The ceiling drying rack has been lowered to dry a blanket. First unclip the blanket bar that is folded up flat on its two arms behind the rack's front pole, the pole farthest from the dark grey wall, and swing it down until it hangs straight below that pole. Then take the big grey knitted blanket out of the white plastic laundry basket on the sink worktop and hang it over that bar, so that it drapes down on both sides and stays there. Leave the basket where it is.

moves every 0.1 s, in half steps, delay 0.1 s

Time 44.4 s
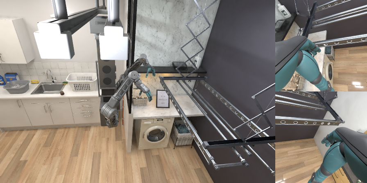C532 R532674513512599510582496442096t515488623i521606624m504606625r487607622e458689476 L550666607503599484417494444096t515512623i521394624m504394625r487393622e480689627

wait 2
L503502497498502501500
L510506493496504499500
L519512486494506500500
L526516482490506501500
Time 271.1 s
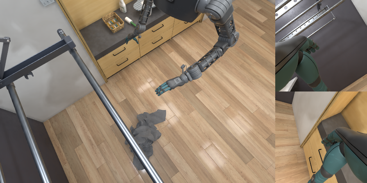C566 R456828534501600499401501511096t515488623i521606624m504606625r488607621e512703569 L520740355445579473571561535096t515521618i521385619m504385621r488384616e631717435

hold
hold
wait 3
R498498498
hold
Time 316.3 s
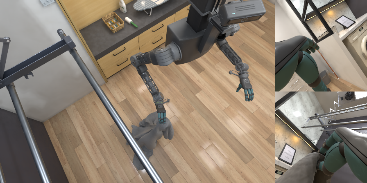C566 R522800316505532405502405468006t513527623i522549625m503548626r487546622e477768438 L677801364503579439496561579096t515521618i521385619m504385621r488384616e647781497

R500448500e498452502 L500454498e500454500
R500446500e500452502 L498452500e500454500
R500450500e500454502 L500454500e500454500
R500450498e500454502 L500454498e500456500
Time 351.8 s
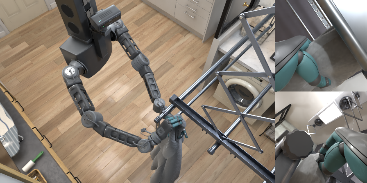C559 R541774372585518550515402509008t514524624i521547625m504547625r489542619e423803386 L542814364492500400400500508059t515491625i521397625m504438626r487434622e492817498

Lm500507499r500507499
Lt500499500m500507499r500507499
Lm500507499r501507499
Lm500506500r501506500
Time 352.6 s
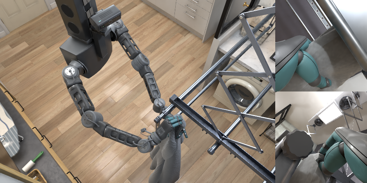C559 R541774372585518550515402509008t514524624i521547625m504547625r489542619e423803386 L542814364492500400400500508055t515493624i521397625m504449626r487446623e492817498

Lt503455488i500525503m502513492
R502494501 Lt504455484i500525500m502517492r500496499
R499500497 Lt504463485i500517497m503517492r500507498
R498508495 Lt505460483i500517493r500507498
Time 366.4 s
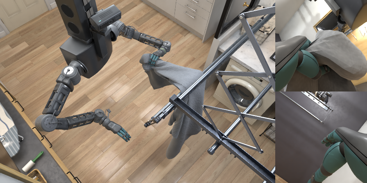C559 R462874388549579463564439454096t515488623i521606624m504607626r487607621e358798379 L511864532451549428526587542008t523464623i520437622m503446628r488445621e464855612

hold
hold
hold
R497502501
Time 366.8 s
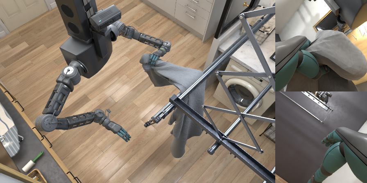C559 R462874388549579463564439454096t515488623i521606624m504607626r487607621e358798379 L511865532452550428527587542008t523464623i520437622m503446628r488445621e464855612

R497504503
hold
hold
hold
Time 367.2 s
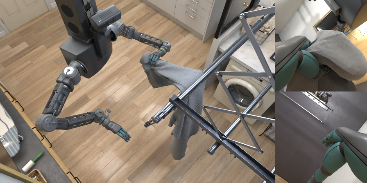C559 R461875388549579463564439454096t515488623i521606624m504607626r487607621e359799379 L511865532452550428527587542008t523464623i520437622m503446628r488445621e464855612

hold
hold
hold
hold
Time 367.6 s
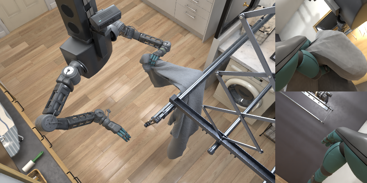C559 R461875388549579463564439454096t515488623i521606624m504607626r487607621e359799379 L511865532452550428527587542008t523464623i520437622m503446628r488445621e464855612

hold
hold
hold
hold
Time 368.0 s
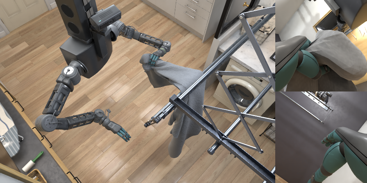C559 R461875388549579463564439454096t515488623i521606624m504607626r487607621e359798379 L511865532452550428527587542008t523464623i520437622m503446628r488445621e464855612

hold
hold
hold
hold
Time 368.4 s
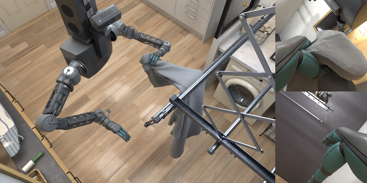C559 R461875388549579463564439454096t515488623i521606624m504607626r487607621e359798379 L511865532452550428527587542008t523464623i520437622m503446628r488445621e464855612

hold
hold
hold
hold
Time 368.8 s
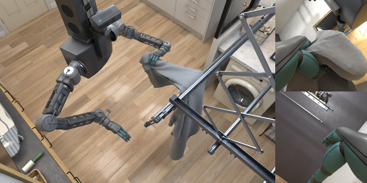C559 R461875388549579463564439454096t515488623i521606624m504607626r487607621e359798379 L511865532452550428527587542008t523464623i520437622m503446628r488445621e464855612

hold
hold
hold
hold
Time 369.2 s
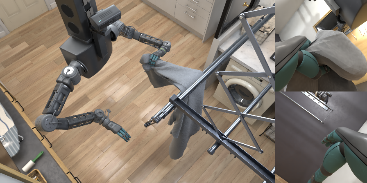C559 R461875388549579463564439454096t515488623i521606624m504607626r487607621e359798379 L511865532452550428527587542008t523464623i520437622m503446628r488445621e464855612

hold
hold
hold
hold
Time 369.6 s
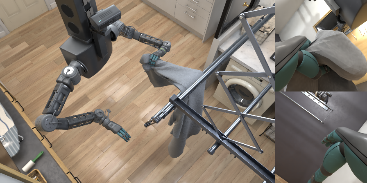C559 R461875388549579463564439454096t515488623i521606624m504607626r487607621e359798379 L511865532452550428527587542008t523464623i520437622m503446628r488445621e464855612

hold
hold
hold
hold
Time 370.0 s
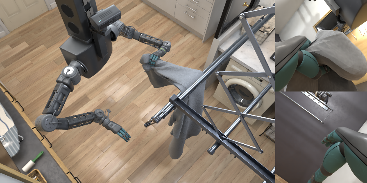C559 R461875388549579463564439454096t515488623i521606624m504607626r487607621e359798379 L511865532452550428527587542008t523464623i520437622m503446628r488445621e464855612

hold
hold
hold
hold
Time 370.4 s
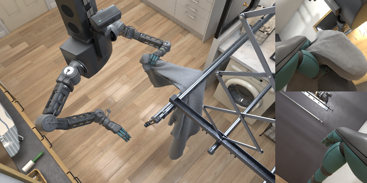C559 R461875388549579463564439454096t515488623i521606624m504607626r487607621e359798379 L511865532452550428527587542008t523464623i520437622m503446628r488445621e464855612

hold
hold
hold
hold
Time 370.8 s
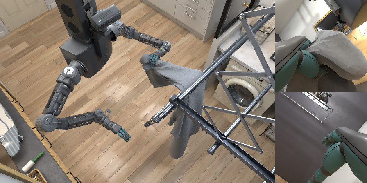C559 R461875388549579463564439454096t515488623i521606624m504607626r487607621e359798379 L511865532452550428527587542008t523464623i520437622m503446628r488445621e464855612

hold
hold
hold
hold
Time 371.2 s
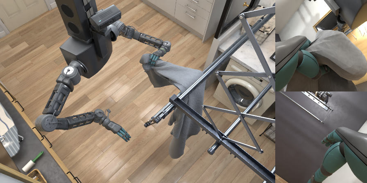C559 R461875388549579463564439454096t515488623i521606624m504607626r487607621e359798379 L511865532452550428527587542008t523464623i520437622m503446628r488445621e464855612

hold
hold
hold
hold
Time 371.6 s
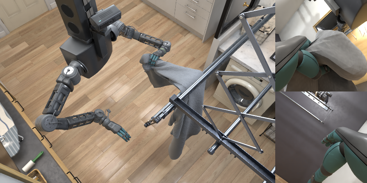C559 R461875388549579463564439454096t515488623i521606624m504607626r487607621e359798379 L511865532452550428527587542008t523464623i520437622m503446628r488445621e464855612

hold
hold
hold
hold
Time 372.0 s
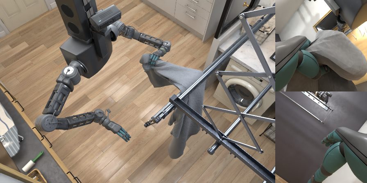C559 R461875388549579463564439454096t515488623i521606624m504607626r487607621e359798379 L511865532452550428527587542008t523464623i520437622m503446628r488445621e464855612

hold
hold
hold
hold
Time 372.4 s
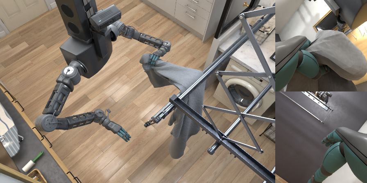C559 R461875388549579463564439454096t515488623i521606624m504607626r487607621e359798379 L511865532452550428527587542008t523464623i520437622m503446628r488445621e464855612

hold
L496524499506496502500
L501544490510492501500
R498502499 L507568479513488500500
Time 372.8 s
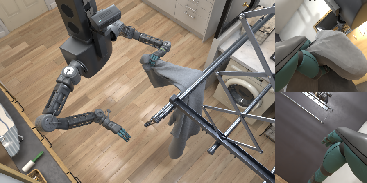C559 R461875388549579463564439454096t515488623i521606624m504607626r487607621e359798379 L511865532453550428527586543008t523464623i520437622m503446628r488445621e464855612

L511584474515486499500e495518479
L513594470516484497500
L511596470518484498500
L511598470518482496500
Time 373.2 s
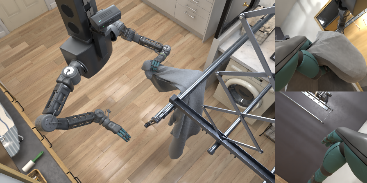C559 R461875388549579463564439454096t515488623i521606624m504607626r487607621e358799379 L515879526461556427525583550008t523464623i520437622m503446628r488444621e464859608

L508600471518482498500
L506600470518482498500
L506600470520482498500r500506498
L508598471519482500500e496520464
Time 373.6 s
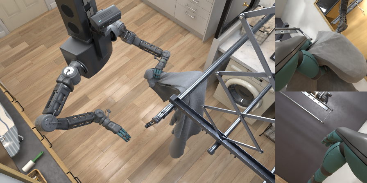C559 R461875388549579463564439454096t515488623i521606624m504607626r487607621e358799379 L520896519472563428522577559009t522464623i520437622m503444629r488442621e465862602

L508594471518482502500e497520461
L509590469518480502500e499520461
L511588470518480502500e502516465
L512584466516480503500e504516463
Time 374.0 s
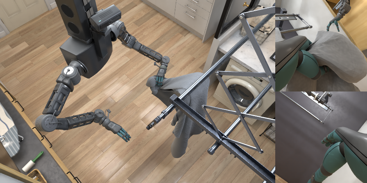C559 R461875388549579463564439454096t515488623i521606624m504607626r487607621e359798379 L525909512482569430518572567009t521464623i520437622m503443629r487441622e465865594

L512580466515480505500e508514460
L514578467515480505500e508512458
L515574465515480505500e508512458
L515570465515480505500e511512457
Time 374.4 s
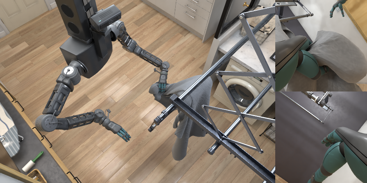C559 R461875388549579463564439454096t515488623i521606624m504607626r487607621e359798379 L532923503493574433509568573009t521464623i520437622m503443629r487441622e467868586

L515570465514480507500r501506498e512508455
L515570465514478507500e515508452
L515570463513478507500e515508450
L517568464513478507500e519504447
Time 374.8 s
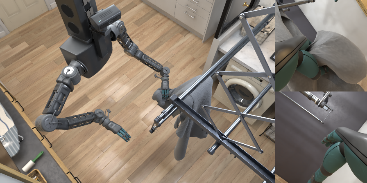C559 R461875388549579463564439454096t515488623i521606624m504607626r487607621e359798379 L538932496500577436501564577009t520464623i520437622m503444629r488441621e470869576

L517568464513480507500e524502443
L517568464513480507500e528496438
L516568466513480507500r500506498e533492435
L510560472512482508500e533488444
